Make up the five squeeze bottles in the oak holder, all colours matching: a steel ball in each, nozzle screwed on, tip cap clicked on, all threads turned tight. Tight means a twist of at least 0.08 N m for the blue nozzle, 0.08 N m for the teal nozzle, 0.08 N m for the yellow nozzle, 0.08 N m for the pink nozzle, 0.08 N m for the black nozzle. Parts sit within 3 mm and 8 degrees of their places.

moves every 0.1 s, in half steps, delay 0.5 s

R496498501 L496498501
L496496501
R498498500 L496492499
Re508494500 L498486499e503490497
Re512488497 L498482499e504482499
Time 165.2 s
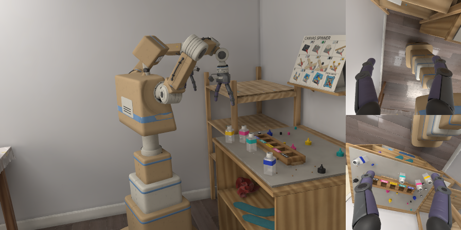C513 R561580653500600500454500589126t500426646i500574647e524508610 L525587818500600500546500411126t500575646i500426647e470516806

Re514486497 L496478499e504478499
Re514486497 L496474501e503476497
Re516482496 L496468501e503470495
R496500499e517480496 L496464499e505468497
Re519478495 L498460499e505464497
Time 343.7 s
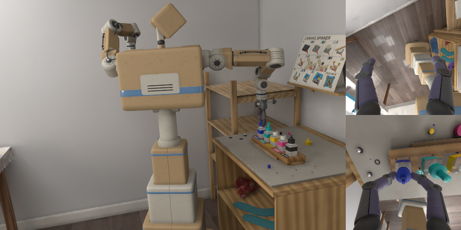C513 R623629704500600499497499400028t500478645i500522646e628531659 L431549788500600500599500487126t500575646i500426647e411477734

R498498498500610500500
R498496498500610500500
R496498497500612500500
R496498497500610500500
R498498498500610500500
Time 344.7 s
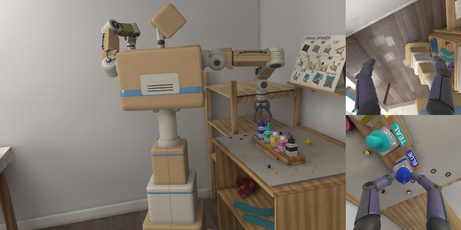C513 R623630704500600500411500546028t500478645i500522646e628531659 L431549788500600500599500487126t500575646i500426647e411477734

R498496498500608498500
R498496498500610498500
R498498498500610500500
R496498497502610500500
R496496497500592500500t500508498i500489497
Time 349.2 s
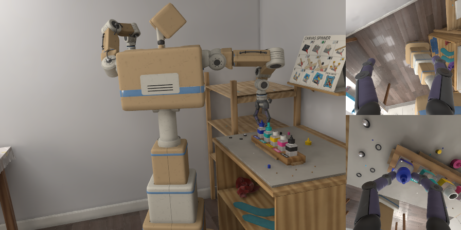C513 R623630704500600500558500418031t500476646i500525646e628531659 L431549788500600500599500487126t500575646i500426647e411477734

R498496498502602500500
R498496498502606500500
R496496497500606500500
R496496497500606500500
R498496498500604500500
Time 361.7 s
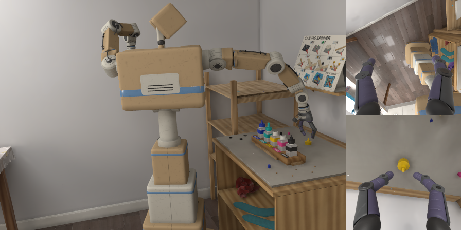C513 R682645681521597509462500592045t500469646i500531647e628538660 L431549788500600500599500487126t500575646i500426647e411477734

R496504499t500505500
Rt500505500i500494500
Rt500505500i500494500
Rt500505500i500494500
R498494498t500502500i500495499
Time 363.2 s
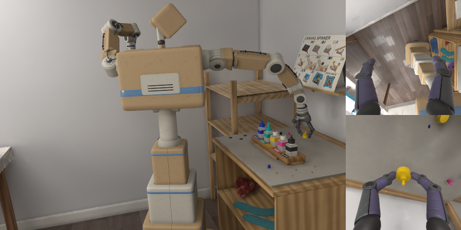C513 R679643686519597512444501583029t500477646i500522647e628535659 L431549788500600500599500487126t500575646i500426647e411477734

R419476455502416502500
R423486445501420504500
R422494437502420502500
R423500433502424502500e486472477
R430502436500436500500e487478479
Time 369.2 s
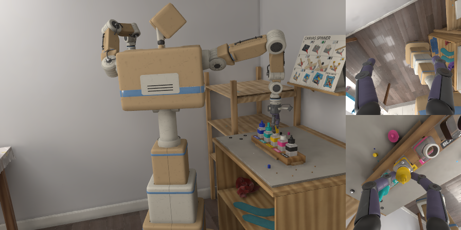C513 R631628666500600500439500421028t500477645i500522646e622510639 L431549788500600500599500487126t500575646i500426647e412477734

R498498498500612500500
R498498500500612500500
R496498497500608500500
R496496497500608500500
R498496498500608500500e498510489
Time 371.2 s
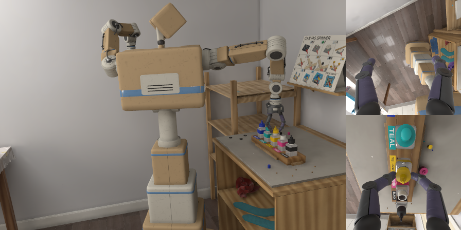C513 R631629666500600500598500518029t500477646i500522647e621517631 L431549788500600500599500487126t500575646i500426647e411477735

Ri500502500
R498496498500490500500t500499500
R498496500500452500500
R498498500500414500500
R496498499500396500500e503498507
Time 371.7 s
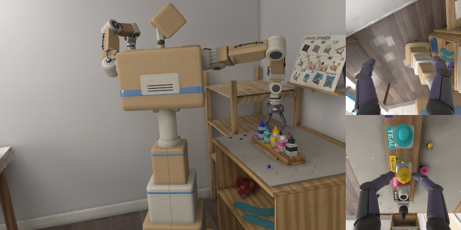C513 R631628666500600500599500516038t500472646i500527647e621517631 L431549788500600500599500487126t500575646i500426647e411477735

R496496497500392500500
R498496498500394500500
R498498498500394500500
R498498500502392498500
R496496499500392500500
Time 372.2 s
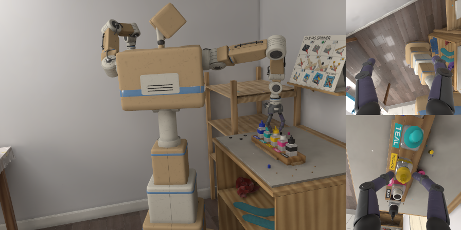C513 R631628666500600500588500547041t500471646i500528647e621516632 L431549788500600500599500487126t500575646i500426647e412477735

R498496498500392500500e502498509
R498498500500392500500
R498498498500392500500
R496496497500390500500
R498496500500390498500e501496504
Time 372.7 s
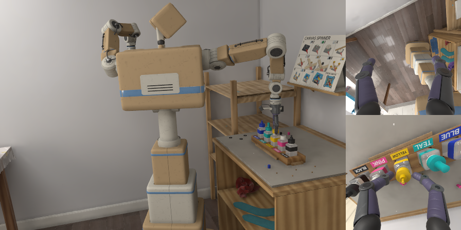C513 R631629666500600500509500600041t500471646i500528647e622514634 L431549788500600500599500487126t500575646i500426647e411477735

R498496500500392498500
R498498498500392500500
R496498497500392500500
R498496500500392500500
R498496498500390500500
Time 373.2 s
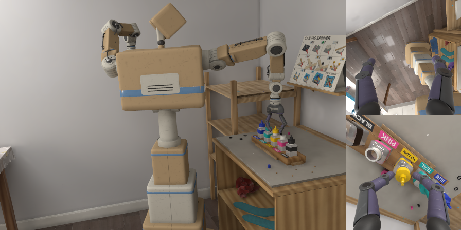C513 R631628666500600500422500563041t500471646i500528647e622512636 L431549788500600500599500487126t500575646i500426647e412477734

R498498498500394500500e502502502
R498498498500394500500
R498496498500392498500
R496496497500394498500
R496496499500392500500
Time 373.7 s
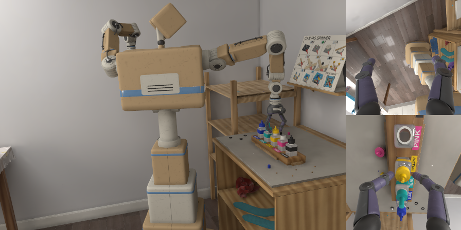C513 R631628666500600500405500469041t500471646i500528647e622510638 L431549788500600500599500487126t500575646i500426647e412477734

R496498499500402500500t500505500i500495500
R498498498500440500500
R498500498t500505500i500495500
Rt500505500i500495500
R498498498502500500500t500505500i500499500
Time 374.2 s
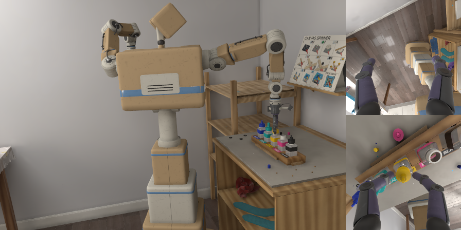C513 R631628666501600500472500404041t500471646i500528647e623509640 L431549788500600500599500487126t500575646i500426647e411477734

Rt500503499i500494498
Rt500507497i500485495
R498498500500510500500t500512495i500478492
R498496500500548500500t500513495i500478492
R498496500500586500500t500514495
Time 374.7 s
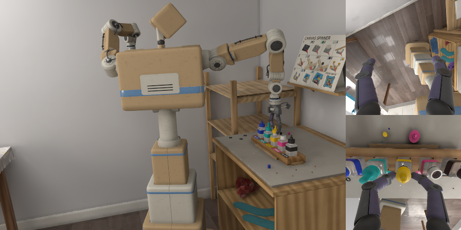C513 R631629666500600500518500402031t500476646i500524647e623509642 L431549788500600500599500487126t500575646i500426647e411477734

R496498497500604500500e499510492
R496498497500606500500
R498496498500608500500
R498496498500608500500
R498498500500608500500e499508492
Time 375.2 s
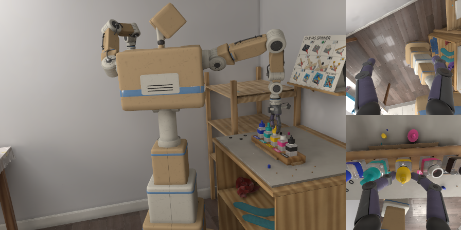C513 R631629666500600500504500400028t500478645i500522646e623509641 L431549788500600500599500487126t500575646i500426647e411477734

R498498498500608500500
R498496498500608500500
R496496497500608500500
R496498499500608500500e499510492
R496498499500610500500
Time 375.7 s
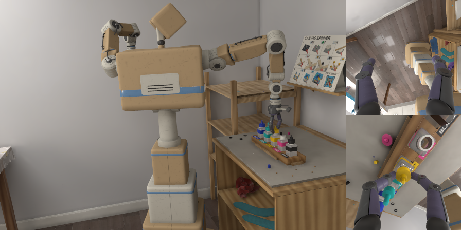C513 R631629666500600500420500440028t500478645i500522646e623510639 L431549788500600500599500487126t500575646i500426647e412477734

R498498498500608500500
R498496498500608502500
R498496500502608500500e499510494
R498498500502608500500
R496498497500606500500
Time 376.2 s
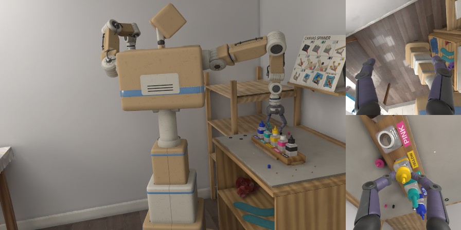C513 R631629666501600500406500534028t500478645i500522646e622512637 L431549788500600500599500487126t500575646i500426647e412477734

R496498497500608500500e499512494
R498496500500608500500
R498496498500610500500
R498498500502610500500
R498498500502608500500
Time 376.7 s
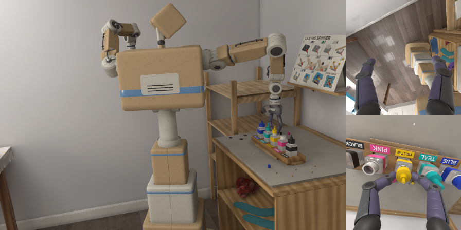C513 R631629666500600500476500597028t500478645i500522646e622514635 L431549788500600500599500487126t500575646i500426647e412477734

R498498498500610500500e498514489
R498498498500596500500t500510497i500485495
R498496498500560500500t500503499i500496499
R496494497500522500500t500499500i500501500
Rt500497500i500503500
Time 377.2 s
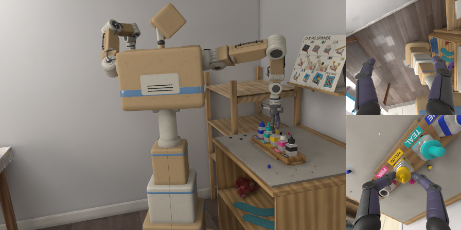C513 R631629666500600500567500574028t500478645i500522646e621515633 L431549788500600500599500487126t500575646i500426647e412477734

Rt500496500i500504500
hold
hold
Rt500498500i500502500
hold
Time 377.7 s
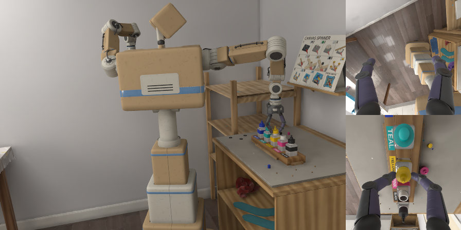C513 R631629666500600500599500516030t500477646i500523646e621517631 L431549788500600500599500487126t500575646i500426647e412477734

R498496500500472500500
R498496500500430500500
R498498498500402498500
R498498498500394498500
R498496498500392500500
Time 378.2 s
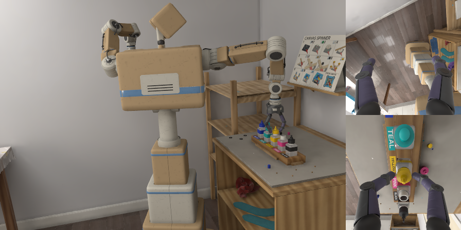C513 R631629666500600500599500517038t500473646i500527646e621517631 L431549788500600500599500487126t500575646i500426647e412477734

R498496498500392500500e502498509
R498498500500390500500
R496498499500392500500
R496496497500392500500
R498496498500392500500e503498507
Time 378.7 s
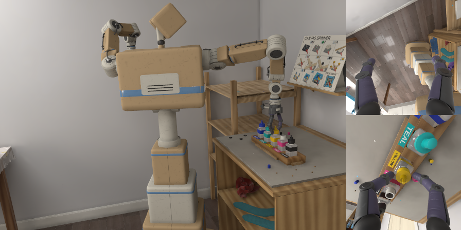C513 R631629666501600500570500571040t500471646i500528647e621515633 L431549788500600500599500487126t500575646i500426647e412477734

R498496498500392500500
R498498500500392500500
R496498499500390500500
R498496500500392498500
R498496498500392498500
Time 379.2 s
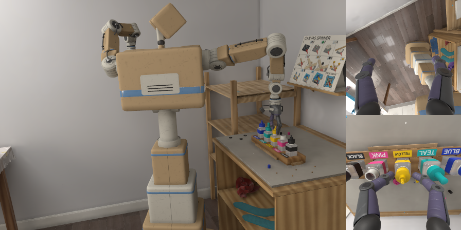C513 R631629666500600500478500598040t500471646i500528647e622513635 L431549788500600500599500487126t500575646i500426647e412477734

R498496498500392500500e501498504
R498498498500394500500
R498498498500392500500
R498496498500390500500
R498496498500392500500
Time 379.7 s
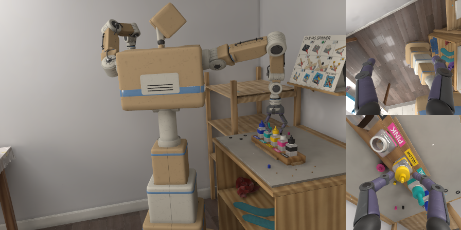C513 R631629666500600500406500535040t500471646i500528647e623512637 L431549788500600500599500487126t500575646i500426647e411477735

R496498497500392498500
R496498499502390500500e501496506
R498496498500392500500
R500496498500390500500i500499500
R498498498500420500500t500504500i500495500
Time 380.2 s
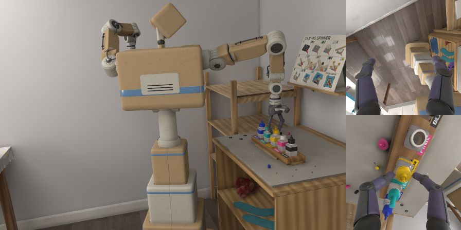C513 R631629666500600500419500441040t500471646i500528647e623510639 L431549788500600500599500487126t500575646i500426647e411477735

R496500497500462500500
Rt500504500i500495500
Rt500504500i500495500
Rt500504500i500495500
Rt500502500i500496499
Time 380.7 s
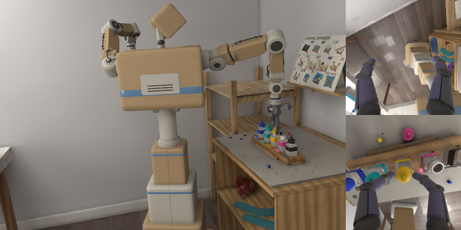C513 R631629666500600500506500400040t500471646i500528647e623509642 L431549788500600500599500487126t500575646i500426647e412477734

Rt500507498i500488496
R498498498500528498500t500512496i500480493
R498498498500570498500t500514495i500479492e499506492
R498498498502598500500t500515495i500479492
R498498498502606500500
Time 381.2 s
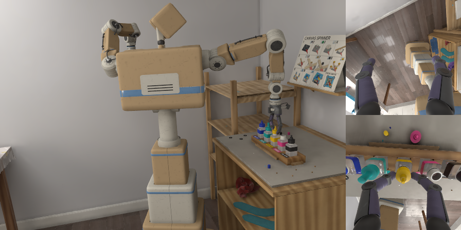C513 R631629666500600500522500403031t500476646i500523647e623509642 L431549788500600500599500487126t500575646i500426647e412477734

R498496500500610500500
R498496500500610500500e499510492
R498498500500608500500
R498498498500610500500
R498498498500610500500
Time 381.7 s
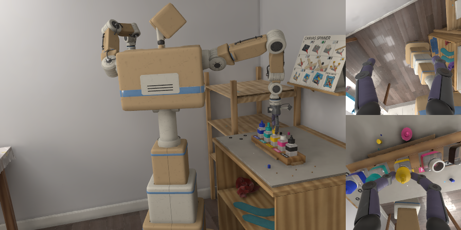C513 R631630666500600500481500402028t500477646i500522646e623510641 L431549788500600500599500487126t500575646i500426647e412477734

R496496497500610500500e498510487
R496496497500610500500
R498496500500610500500
R498498498500608500500
R498498500502608500500
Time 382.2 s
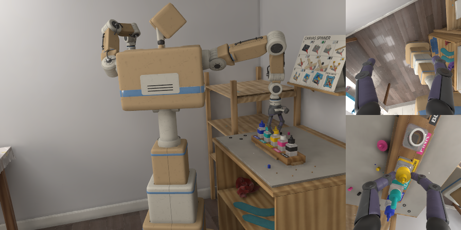C513 R631630666500600500407500462028t500477646i500522646e623511639 L431549788500600500599500487126t500575646i500426647e411477734

R496498499502608500500
R496496497500606500500e498510489
R496496497500610500500
R498498500502610500500
R498498500502610500500
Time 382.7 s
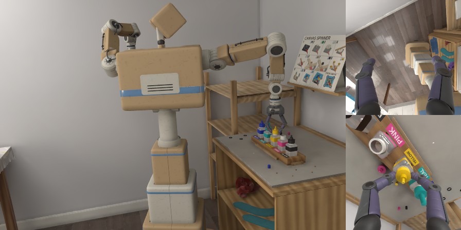C513 R631630666501600500418501558028t500477646i500522646e622513637 L431549788500600500599500487126t500575646i500426647e411477735

R498498500500608500500
R498498498500610500500
R498498498502610500500e498512491
R498498500502606500500
R498496500500606500500t500514495i500480493
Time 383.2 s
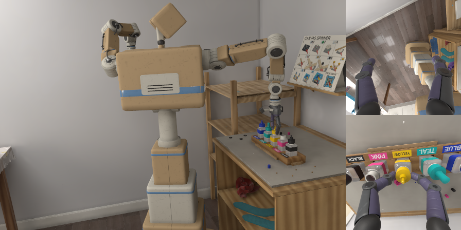C513 R631630666501600500504500600028t500477646i500522646e622515634 L431549788500600500599500487126t500575646i500426647e411477735

R498496498500582500500t500507498i500490497
R498496498500538500500t500499500i500501500
R496494497t500498500i500502500
Rt500496500i500504500
Rt500496500i500504500
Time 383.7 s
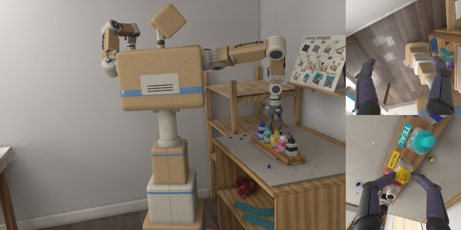C513 R631630666500600500585500552028t500477646i500522646e621517633 L431549788500600500599500487126t500575646i500426647e412477734

hold
hold
hold
R498498500500454500500i500501500e502502502
R498498500500410500500t500499500
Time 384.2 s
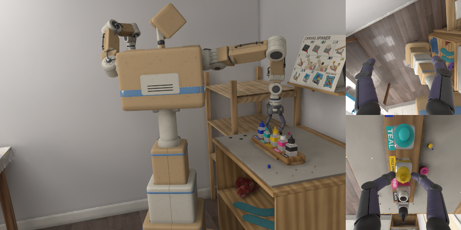C513 R631630666500600500599500517033t500475646i500524647e621517632 L431549788500600500599500487126t500575646i500426647e412477734

R498498498500390500500
R498496498500390500500
R498496500500386500500
R496498497500390500500e503498507
R496498499502388500500
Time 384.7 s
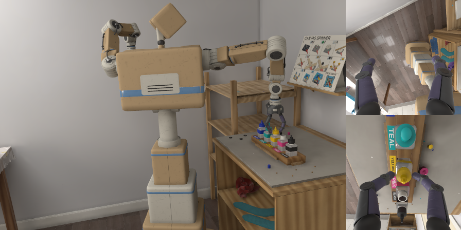C513 R631630666500600500596500528039t500472646i500527647e621517632 L431549788500600500599500487126t500575646i500426647e412477734

R498496500502390500500
R498496498500390498500
R498496498500392498500
R498496498500390500500e502498509
R496498497500388500500
